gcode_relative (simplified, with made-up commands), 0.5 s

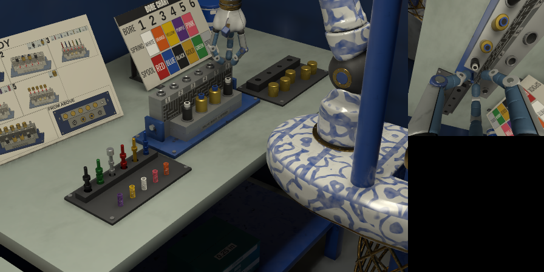R 469 -76 169, 3 1 -100, 100 0 3, 22, tips 0 -19 146, 16 10 146, -17 10 146. Base. Camera -531 1280 938, 54 -67 -52, -78 -62 -1

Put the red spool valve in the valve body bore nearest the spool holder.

G91 G1 X1.2 Y73.1 Z35.8 A0.0 B0.5 C0.0 S15.7
M100 (thumb) 0.0 2.1 -0.1
M100 (index) -1.0 -0.9 0.0
M100 (middle) 1.0 -0.9 -0.6
